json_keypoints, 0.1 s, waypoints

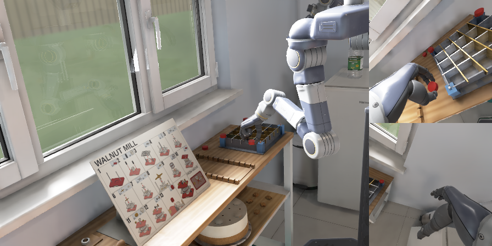R 460 -374 422, 0 0 -100, 100 0 0, 96, tips 15 -12 123, 21 106 124, 4 106 125, -13 107 122, -28 104 102. L 387 146 74, 1 0 -100, -96 -27 -1, 22, tips 15 -28 124, 24 -65 125, 6 -65 125, -10 -42 57, -22 -41 51. Base. Camera -590 1290 706, 74 -59 -33, -65 -75 -10
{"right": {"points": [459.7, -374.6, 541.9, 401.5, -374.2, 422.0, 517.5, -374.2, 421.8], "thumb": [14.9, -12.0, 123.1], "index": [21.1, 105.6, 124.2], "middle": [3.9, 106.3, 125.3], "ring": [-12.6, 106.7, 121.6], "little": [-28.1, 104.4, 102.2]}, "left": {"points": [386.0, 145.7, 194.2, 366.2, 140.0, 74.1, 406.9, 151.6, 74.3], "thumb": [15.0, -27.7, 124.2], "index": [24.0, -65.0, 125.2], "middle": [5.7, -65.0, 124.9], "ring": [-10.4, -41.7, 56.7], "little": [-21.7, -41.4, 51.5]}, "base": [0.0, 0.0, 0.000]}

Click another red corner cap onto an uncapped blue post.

{"right": {"points": [459.3, -374.7, 541.9, 401.2, -374.4, 422.0, 517.2, -374.5, 421.9]}, "left": {"points": [379.9, 114.3, 201.6, 367.3, 109.7, 81.5, 393.4, 119.2, 81.6], "thumb": [16.1, -40.9, 121.0], "index": [23.2, -60.0, 123.8], "middle": [6.3, -59.1, 122.9], "ring": [-10.2, -42.6, 55.8], "little": [-21.6, -42.2, 50.6]}, "base": [-0.2, 0.5, 0.000]}
